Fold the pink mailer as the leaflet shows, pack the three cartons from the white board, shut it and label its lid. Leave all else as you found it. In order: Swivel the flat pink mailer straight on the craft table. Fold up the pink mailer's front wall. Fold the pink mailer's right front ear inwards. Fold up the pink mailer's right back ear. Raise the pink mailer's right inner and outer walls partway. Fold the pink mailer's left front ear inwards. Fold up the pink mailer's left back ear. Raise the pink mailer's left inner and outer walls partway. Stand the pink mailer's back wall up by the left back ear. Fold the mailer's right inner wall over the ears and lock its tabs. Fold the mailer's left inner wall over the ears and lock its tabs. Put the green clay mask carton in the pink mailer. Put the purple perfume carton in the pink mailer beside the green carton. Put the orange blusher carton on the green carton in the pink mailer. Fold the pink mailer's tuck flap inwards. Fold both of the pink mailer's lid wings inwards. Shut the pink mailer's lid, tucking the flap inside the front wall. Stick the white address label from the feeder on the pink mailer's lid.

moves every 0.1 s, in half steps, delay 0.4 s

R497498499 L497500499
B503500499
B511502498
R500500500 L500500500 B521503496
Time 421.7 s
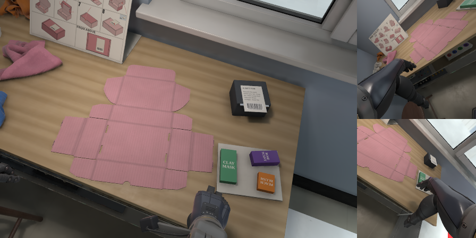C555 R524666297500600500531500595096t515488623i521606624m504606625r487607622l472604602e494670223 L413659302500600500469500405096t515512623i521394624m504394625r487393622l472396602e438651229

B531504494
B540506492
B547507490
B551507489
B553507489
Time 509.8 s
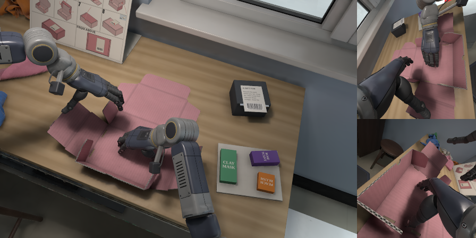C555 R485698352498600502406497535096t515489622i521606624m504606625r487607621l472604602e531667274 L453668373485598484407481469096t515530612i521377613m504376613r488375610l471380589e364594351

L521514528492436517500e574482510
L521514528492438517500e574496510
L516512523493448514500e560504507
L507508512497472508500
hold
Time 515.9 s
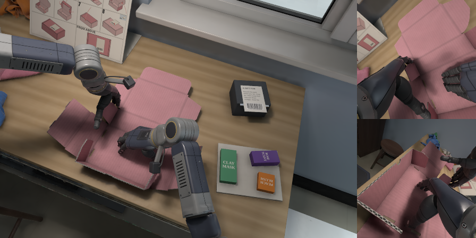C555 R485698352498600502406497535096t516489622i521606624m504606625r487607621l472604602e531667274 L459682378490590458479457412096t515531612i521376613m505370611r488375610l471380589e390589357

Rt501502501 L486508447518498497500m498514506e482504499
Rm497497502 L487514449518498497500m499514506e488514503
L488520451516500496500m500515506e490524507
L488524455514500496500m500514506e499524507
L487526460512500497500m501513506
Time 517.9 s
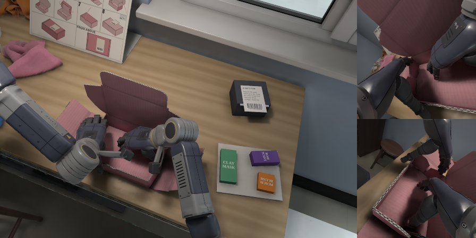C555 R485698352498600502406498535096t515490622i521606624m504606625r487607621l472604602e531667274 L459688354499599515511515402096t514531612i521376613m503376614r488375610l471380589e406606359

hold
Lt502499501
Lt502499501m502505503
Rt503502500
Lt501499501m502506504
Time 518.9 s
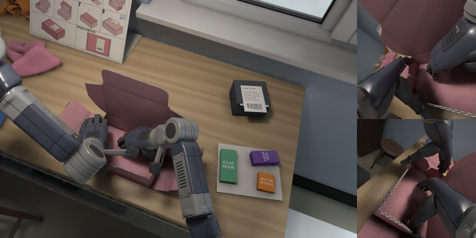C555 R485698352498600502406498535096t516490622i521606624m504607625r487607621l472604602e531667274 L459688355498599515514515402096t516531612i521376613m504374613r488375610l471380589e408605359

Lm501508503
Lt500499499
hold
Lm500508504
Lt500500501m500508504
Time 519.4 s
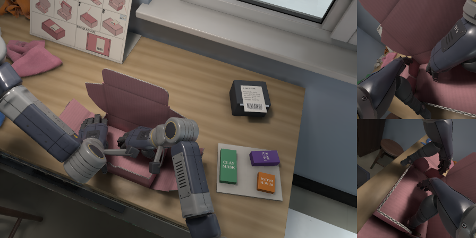C555 R485698352498600502406498535096t516489622i521606624m504606625r487607621l472604602e531667274 L459688355498599515514515402096t516531612i521376613m504374613r488375610l471380589e408605359

Lt500499501i500503501m499503501r500506505l501505505
Rm498497502 Lt500496503i500505503
Li500504502m500502501
hold
Lr500501500
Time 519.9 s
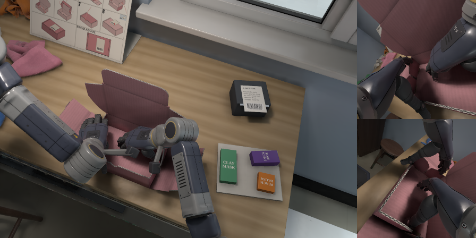C555 R485698352499600502406498535096t516490622i521606624m504607625r487607621l472604602e531667274 L460688354498599515514515402096t515531611i521376613m505375613r488375610l471380589e408605359

hold
hold
hold
hold
Rm498497502
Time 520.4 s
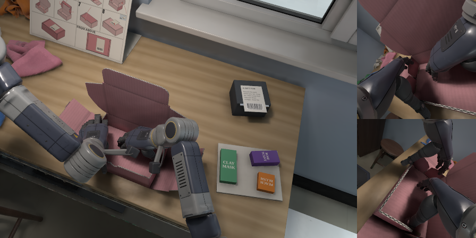C555 R485698352498600502406498535096t516490622i521606624m504607625r487607621l472604602e531667274 L460688354498599514514514402096t515529613i521381615m504373611r488381615l472385594e408605359

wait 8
Rm499496502
hold
hold
hold
hold
hold
hold
Rm498496502
hold
hold
hold
hold
hold
R498486496t500516503i500488501m500491500r500492500l500495503
R498450496t499520502i500484501m500488500r500488500l500491505
R500422500i500486500m501490499r500488500
R505414496t499510500i500488500m500489500r500488500l500490504e523466523
R527420482t500506500i500494500m500488500r500488500l500490503e529470507
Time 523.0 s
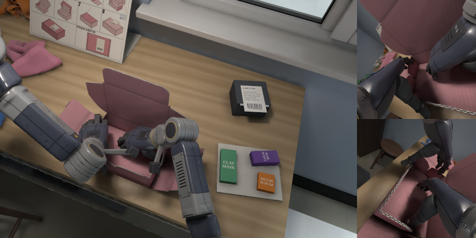C555 R485698352498600502406498535096t516490622i521606624m504606625r487607621l472604602e531667274 L460688354498599514514514402096t515529613i521381615m504372611r488382615l472385594e408605359

R553432467t500499500i500494500m500488500r500488500l500491502e533480486
R573446456501502502500t500499500i500495500m500495500r500495500l500492501e532490469
R584458451502502504500t500502500m500496500r500496500e532496458
R593470452503500507500t501516499i500492500m500497500
R598482454504500514500t500502500i500499500
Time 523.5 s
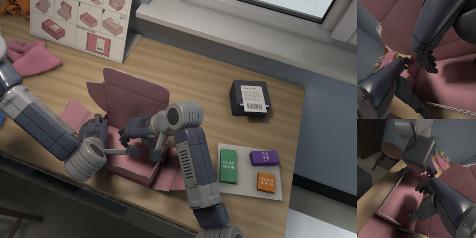C555 R488680350500600500407500536061t515511624i521585625m504589626r487589622l472591608e536660278 L460688355498599514514514402096t515529613i521381615m503372611r488382615l472385594e408605359

R599492458505500517500t500508499i500495500m500496499
R600498460506498519500t499494500i500503500m501500500e520498446
R595508464508498525500i500502500m500501500e523492447
R588518467510500528500e517494449
R580526468511500532500e512496458
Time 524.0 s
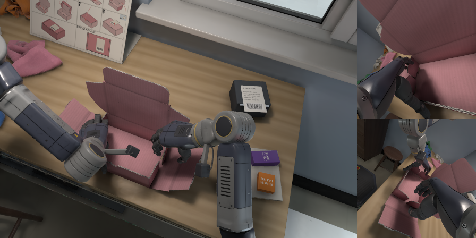C555 R511669338494600503407493537045t516519624i521578625m504580625r487581622l472583609e544661266 L460688355498599514514514402096t515529613i521381615m504372611r488382615l472385594e408605359

R573532471513500531500e510494467
R546548480510500524500e506498478
R518562492506500515500e494506492
R493558503e487514499
R475546508501500502500
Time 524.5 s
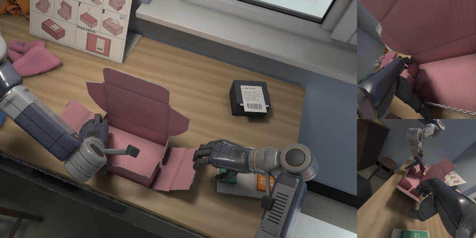C555 R536672328469594512412466534051t515514624i521580625m504580625r487581622l472583609e548660252 L460688355498599514514514402096t515529613i521381615m504372611r488382615l472385594e408605359

R461530515501500506500
R448514520503500512500
R437494525508500518500
R427476527511500526500
R423470528513500529500e468524507
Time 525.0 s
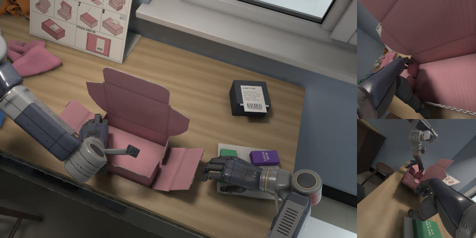C555 R540686326456588518418452532052t515514624i521580625m504580625r487581622l472583609e546662249 L460688355498599514514514402096t514529613i521381615m504372611r488382615l472385594e408605359

R425474528513500531500
R430482525511500532500
R434490524511500530500
R440496523508500518500
R450500519503500507500
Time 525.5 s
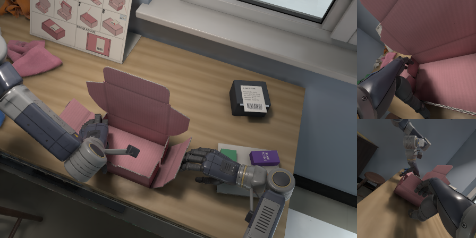C555 R522683334439576524429435527052t515514624i521580625m504580625r487581622l472583609e538669251 L460688355498599514514514402096t514529613i521381615m504371611r488382615l472385594e408605359

R468500511502502504500
hold
Ri500502500
hold
R496502500499500498500t500504500i500497500m500496500r500496500l500496500
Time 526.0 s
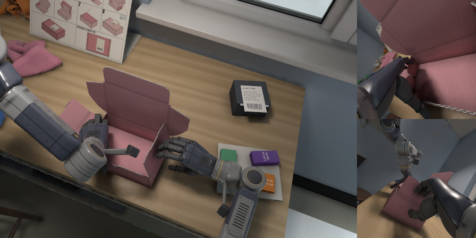C555 R505680340425559529445419522051t515514624i521579625m504580625r487581622l472583609e530675254 L460688355498599514514514402096t514529613i521381615m504371611r488382615l472385594e408605359

R484504504496500491500t500512500i500489500m500488500r500488500l500489500
R472508510491500480500t501511499i500495500m500497500r500494500l500494500e511494500
R472508510488498466500t502526494i499486498m500494499r500495500l501495500
R479510507483500455500t504539485i499479494m501489497r500496500l501496500
R483512505480500448500t504538483i499477493m501488497r500495500l500495500
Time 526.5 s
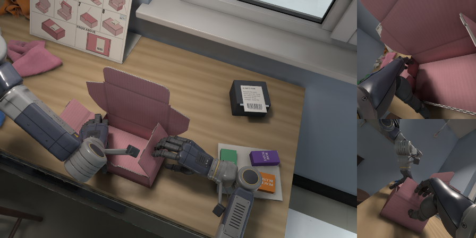C555 R504680341425559530446419522051t515514624i521580625m504580625r487581622l472582609e529675254 L460688355498599514514514402096t514529613i521381615m504371611r488382615l472385594e408605359

R484514504478500444500t503526489i500482495m500490498r500494500l500495500
R484522503478500442500t501509497i500488497m500496500r500495500l500495500
R486536504477500445500t497470512i501507503m499506504r500501500l500501500e536464533
R490548502480500452500i501509504m499508505r500502500e527468534
R503500501502500504500t497464512i501509503m499508505e497504497 L501500502500500500500
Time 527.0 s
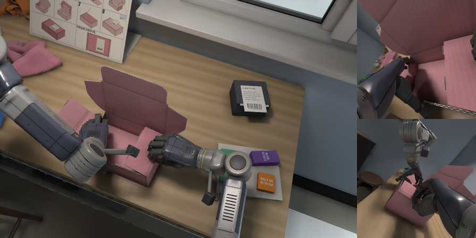C555 R499683343448583521423444530004t517546618i520564623m505565623r487570622l473572609e534672255 L460688355498599514514514402096t514528613i521381615m504371611r488382615l472385594e408605359

R506498499t496458513m500503502
Rt497459508i500499499m500499499
Rt497460505
Rt497458505i499497499 Li500501501
Rt497458504 Ll500501501
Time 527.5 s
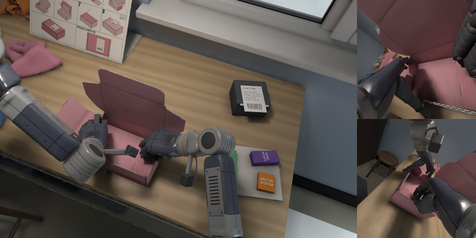C555 R497683343477597510410475535007t517548617i521570626m504570626r487569622l472571609e541665261 L459688355498599514514514402096t515528613i521381615m504373612r488382615l472385594e408605359

R509528496496500495500t498460502 L502506499
R507548497491500484500t499463501 L503510497494500501500m499503502r500501501
R510566498487500475500t499461501 L503510497493500499500t501504498i500495497m500501501r500494495l499494494
R509580496486500471500t499459502 Ll499495495
R503502503500500500500t499456503 L503500503501500502500l499495495
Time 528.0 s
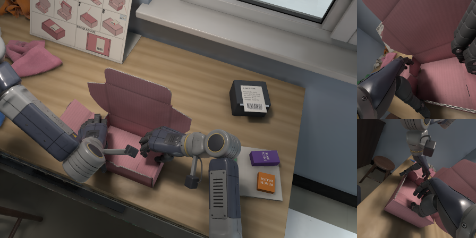C555 R497681343473596512411471535021t515532623i521568625m504569625r487569622l472571609e540665260 L459688355498599515514515402096t515528614i521381615m505375613r488382615l472385594e408605359

Rt500459501 Li498494496
Rt501482498 Li496493496
Rt501493499 L494496496i496493496m501504501
Rt501499500 Li495492495l500499499
Rt502504501 Li495491495m501505502
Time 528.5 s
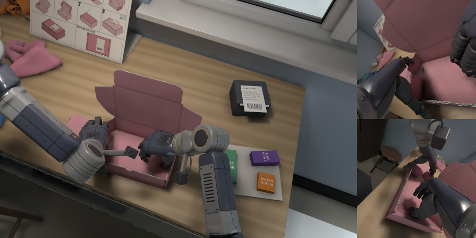C555 R497684344487599506408486537043t514510625i521568625m504569625r487569622l472571609e542663264 L460690354498599512513512402096t515530612i524381615m503373613r488376610l471382591e408606359

Rt503508501 L497500503500498500500t500500499i494491494
Rt502511500 Li494490493m502506502
Rt502512500 Li494490493m503507502
Rt501511499 L497498499i494490493m503508502
Rt501509499 Li495490494m504508503
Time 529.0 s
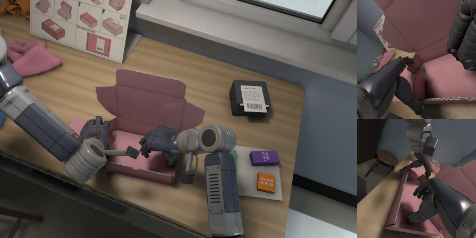C555 R498682344484598509409482536049t514504625i521568625m504569625r487569622l472571609e542664263 L460689354498599512513512402096t515531612i523380615m503373612r488376610l471380589e408606359

Rt501506499 Lt501499501i495490493
Rt500503499 Li495490493m504507503
hold
Rt500499500 Lm504506503
hold
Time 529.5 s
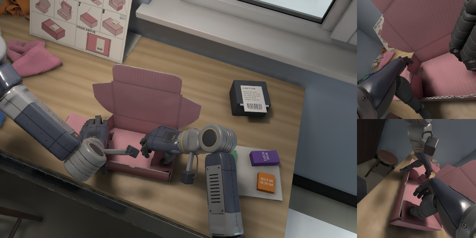C555 R498682344483598508409481536030t516523625i521568625m504569625r487569622l472571609e542664263 L460689354498599512513512402096t515531611i521378613m502374612r488376610l471380589e407606359

Rt500497501i500498500m500498500r500498500l500498500 Lt500501500m504506503
R499502498496504495500t499500501i500495500m500495500r500495500l500495500 L499500498i495493495
R500504500491510489500r500495500l500495500e511486506 L501502497m504506503
R500504500490516482500t500501501i500495500m500495500r500495500l500494500 L502504495
R503502501490518481500t500501501m500496500 L502506495m504506503
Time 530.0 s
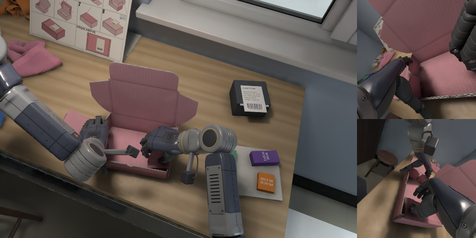C555 R498682344483598508409481536025t516529623i521568625m504569625r487569622l472571609e542664263 L460689354498599512513512402096t515530612i521375612m503376613r488376610l471380589e407606359

R503502501490516481500t500500501r500498500 L502506495i495494496m504506502
R500500500490514482500t500499500i500497499 L504506494i495495497
R500500500491510484500t500507498i500493498m501496499 L504508494i495496497
R497498499491504484500t501512496i500491497m501495498 L502508495i495498498
R497498499493500490500t501510497 L500506496i495500499m504506502
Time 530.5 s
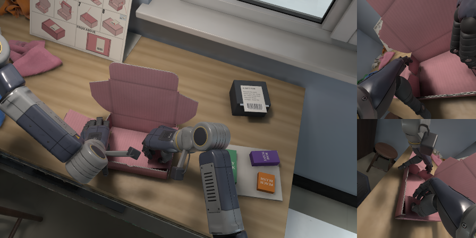C555 R499683344495600502412495547014t515534623i521562625m504563625r487562622l472564609e544661265 L461690353498599513513513402096t515531612i521374611m504375614r488376610l471380589e409607359

Rt499492503i500505502m500503501 Li495501500
Li495502501
Rm499505502 Li495503502
Rt499492502 Li494504502m503504502
Rt499490502i500503500m500502500r500502500l500502500 Li494504502
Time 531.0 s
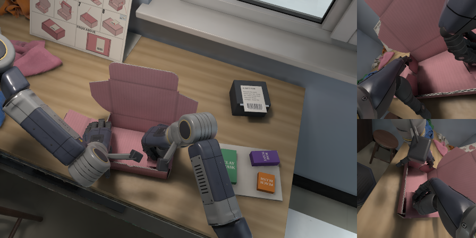C555 R500683344509599494416511553000t516543621i521554623m504557624r487562622l472563609e546656270 L462691353498599513513513402096t515531612i521371609m505377614r488376610l471380589e411608358

R501498497498496494500t500480501i500511500m500510500r500510500l501509500 Li494505502m503503501
R503496497495492489500t500469500i500519500m500516500r500514500l500515500 Lm503502501
R506496498496490491500t500464498i500520500m500519500r500519500l500516500 Li495505502m502501501
R507496497498488494500t500468497l501512500 Lm502500501
R507496497499484498500t500481498m500509500r500509500l501507500 Li495504502m502500500
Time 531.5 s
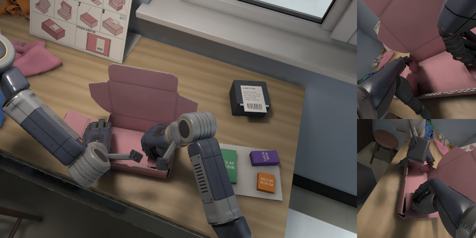C555 R500683344509599493416511553010t515537623i521561626m504562626r487562622l472564609e546656270 L462691353498599513513514402096t515531612i521373610m505378614r488376610l471380589e411608358

R506496498500482500500t500504501m500506500l500505499 Lm502500500
R506498498500482500500t500513503 Lm502500500
R506498499500482500500t500514502 Lm502500500
R508498499500482500500l500501500 Lm502500500
R508500499501482502500 Li497501501m502500500
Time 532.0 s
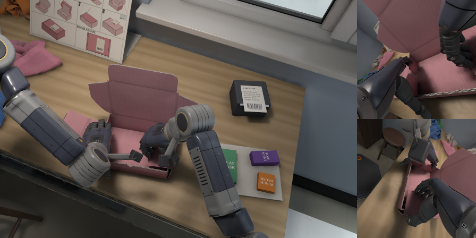C555 R501681343516598492412518543072t515496622i521583626m504582625r487583622l473583610e547652274 L462691353498599513513513402096t515531612i520377612m504378615r488376610l471380589e411608358

R508500499501484506500m501499500
R509500501501486508500e504494498 Li498501500
R509500501503488507500m500498500 Li498501500
R510502498501490508500m500497500
R510506498501494513500 Li498500500
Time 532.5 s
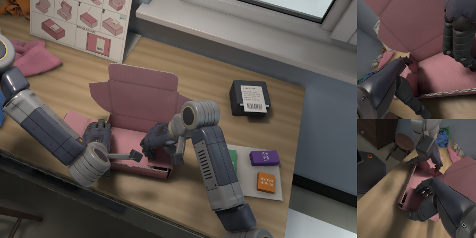C555 R504681344517598495405517527060t515510624i521583625m504586625r487584622l472586609e547651275 L462691353498599513513513402096t515531612i520377613m504376613r488376610l471380589e411608358

R510508498503498516500m500497500 Li499500500
R507512497504500520500
R506518498505500522500 Li499499499
R506520498503500523500m500497500
R504520498503502518500 Li499499499
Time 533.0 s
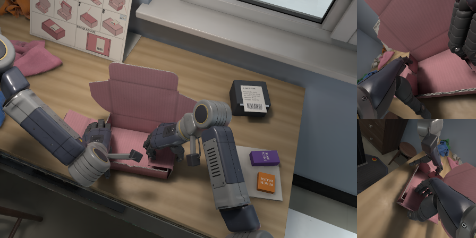C555 R506682344508600498402508517059t515510624i521583625m504585625r487584622l473586609e547651274 L462691352498599512513513402096t515531612i520377613m504375613r488376610l471380589e411608358

R501514497502502510500m500497500 Lm501502501
hold
Li500498499
hold
Rt500502500i500498500m500499501r500497500l500497500
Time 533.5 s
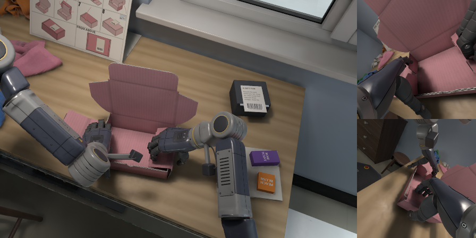C555 R507686344487599502402487517059t515510624i521583625m504584625r487584622l473586609e545657268 L462691352498599512513512402096t515531612i520377613m505375613r488376610l471380589e411608358

R496504500t500505500i500495500m500500501r500495500l500494500
R494504501498498496500
R492504501498498494500t500505500i501500500r500495500l500495500
R491504499499500492500t500504500i500502500r500495500l500495500 Li500498499m500502501
R491506499499500492500t500504500i500502500r500495500l500494500
R493508499498500494500t499504500r500495500l500495500 Lm500501500
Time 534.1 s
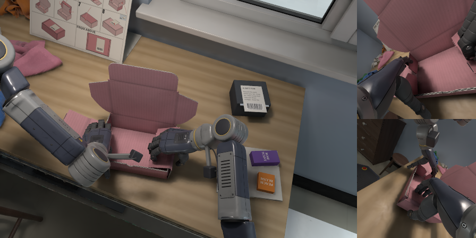C555 R507686344486599503403485517055t515513624i521581626m504584625r487581622l473582609e545658268 L462691352498599512513512402096t515531612i521377612m505376614r488376610l471380589e410608358

R497512499497500493500t499504500m500500499r501500500l500495500
R499518498498500490500t500506499i500496500m500497499r500502500l500505500
R501518497498500490500t501506499i500495500r500501500l500505500
R503514497499500492500t501505499i500495500m500496500r500499500l500504500 Li499500500
R503512497499500492500t500504500i500495500m500497500r500499500l500499500
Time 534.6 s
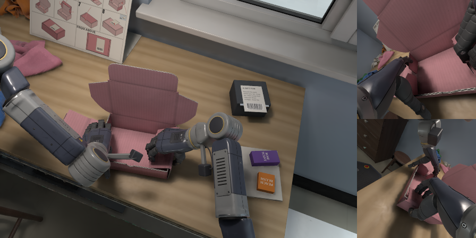C555 R505688344490600501402490517050t515518625i521582625m504584626r487575622l472574609e544657269 L462691352498599512513512402096t515531612i521375612m504377614r488376610l471380589e410608358

R504512498499500494500t500503500m500497500r500499500 Lm500499500
R506512498t500503500i500496500m500497500r500499500l500498500
R506512498t500503500i500496500m500497500l500497500e504498498 Li499501500
R506510498501500502500t500503499i500496499r500499500
R507508497501500508500t500503499i500496499m500498500r500499500l500497500
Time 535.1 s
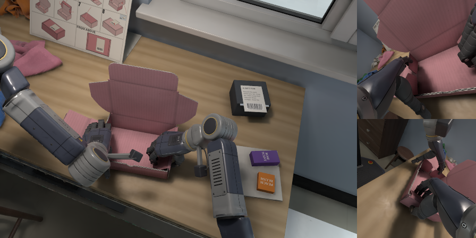C555 R507692344498600500401498517039t516525624i521578626m504579625r487576622l472577609e544657269 L462691352498599512513512402096t515531612i521375612m504377614r488376610l471380589e410608358

R506506498502500510500t500503500i500496500m500498500
Rt500502500r500499500
Rt500503500i500496500m500498500r500499500l500499500
Rt500505499i500495499m500497500l500498500
Rt500506499i500494499r500498500
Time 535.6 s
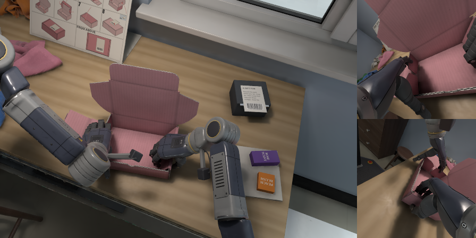C555 R508694344495600501402495517032t516529623i521574625m504576625r487575622l472573609e545658268 L462691352498599512513512402096t515531612i521376612m504376614r488376610l471380589e410608358

R494500501499500494500t500508498i500494499m500497499l500498500 Li500500501
R487502501498500486500t500508498i500494499m500497499 Lm501500500
R489502500498498486500t501510497i500494499m500497499r500498500l500498500
R497502499t501510497i500494499m500497500 Lm501500499
R502500499501500502500t501510497i500494499r500498499
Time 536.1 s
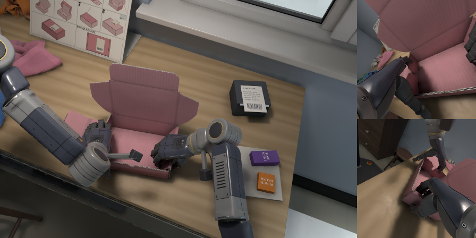C555 R508695344494600501402494517027t516531623i521572625m504573625r487573622l472571609e544659268 L462691352498599512513512402096t515531612i521376612m504376614r488376610l471380589e410608358

R506498498501500506500t500510498i500492499m500497500r500498499 Li500500499
R506498498501500508500t500511497i500491498r500498500l500499500
R506498498501500508500t501512497i500490498m500496499r500499500
R504496498502500510500t501514495i499489497m500494498r500499500l500498500
R503494497503500512500t501515495i499488497r500498500
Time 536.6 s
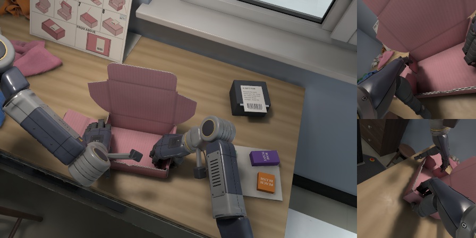C555 R508695344500600500401500516020t516535622i521570625m504570625r488570621l472569609e544658269 L462691352498599512513512402096t515531612i521376613m504376613r488376610l471380589e410608358

R503496497502500514500t501515494i499487497m500494498l501498500 Lm500500501
R506496498503500516500t501516494m500494498r500497500
R504496498504500514500t502516494i500486496m500494498r500497499
R500498500501500508500t502516494i500486496m500493498r500496499l500499500
R497498499500500504500t502517493i500486495l500498500
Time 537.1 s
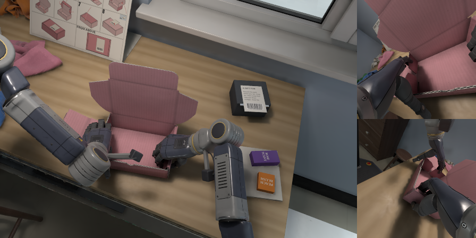C555 R509694344490600502402490516017t516537622i521568625m504569625r487569621l472567609e544659268 L462691352498599512513512402096t515531612i521376612m504375613r488376610l471380589e410608358

Rt502517493i499486495m500494498
Rt502518492i499486495m500494498r500497499l500497500
R499500498i499486495m500494498r500497499
Rt502518492i500485495l500497499
Rt502518492i500485495m500494498r501497500l501496499
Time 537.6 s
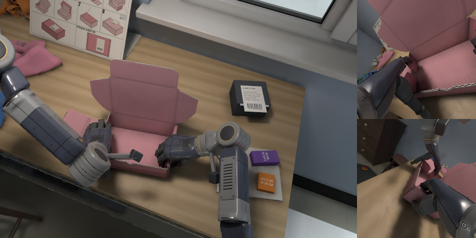C555 R509694344481598503403481516010t516541621i521565625m504566624r487566621l472566609e543660267 L462691352498599512513512402096t515531612i521376612m504375613r488376610l471380589e410608358

Rt502519491i500485495
Rt502520491i499484495m500494498
Rt502521490m501494498r500498500
R497498497500502500500t502522489i499483494m501493498r500497499l500498500
R493498494500504500500t503524488i499481493m501492498 L495498498500502500500
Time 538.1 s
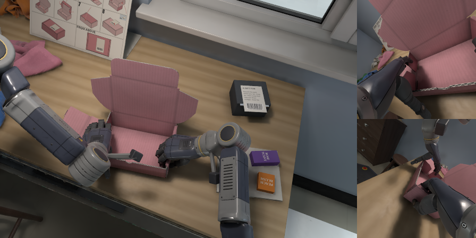C555 R510694344481598503403481515004t516544621i521562624m504563623r488563620l472564609e543660267 L462691352498599512513512402096t515531612i521376612m504375613r488376610l471380589e410608358

R487498490500506500500t503525487m500492497r500497499l500497500 L488498498500506500500
R480498484500510500500t503526487i499480492m500491497 L483500501500510500500
R474498480500512500500t503527485i499479491m500491496l501497499 L478500500500512500500
R468498477500514500500t503528484i499478491m500490496r500497499l501496499e490522465 L474498500500514500500
R468498475500516500500t503529483i498477490e486522462 L474498500500514500500m500501500
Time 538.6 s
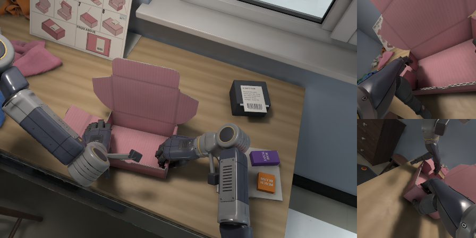C555 R509694343481598503403481517003t516544621i521562625m505562624r488562621l472563609e543661266 L461691352498599512512512401096t515531612i521376612m504375613r488376610l471380589e410608358

R469498478500516500500t503530483r500497499l500498500 L477500501502514499500
R472498481503512501500t503531482r500497499l500498500 L478500500502512499500i500500501
R481498486503508501500 L484500498500508500500
R488498492500506500500 L490498498500506500500
Ri498476489m501490495l501496499 L496498500
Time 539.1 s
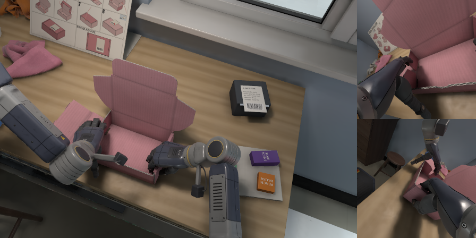C555 R501694337482598505406481529003t517543622i523561625m504561624r488561620l473561609e540666258 L455691353499599512500512401096t515531612i521376612m504375613r488376610l471380589e403605359

hold
R499500498
Rt503530482l500499500
Li499500499
hold
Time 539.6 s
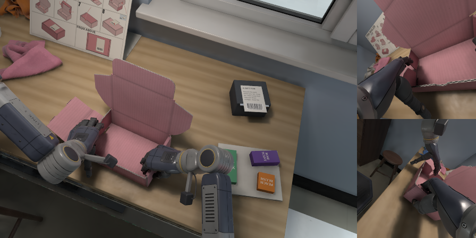C555 R498694335482598507408481534003t516544622i519562625m504561624r487561620l472561609e536670253 L452691353500599513493513401096t515531612i522376613m504376613r488376610l471380589e398603359

R498498496
L498498496m500499500
hold
hold
hold
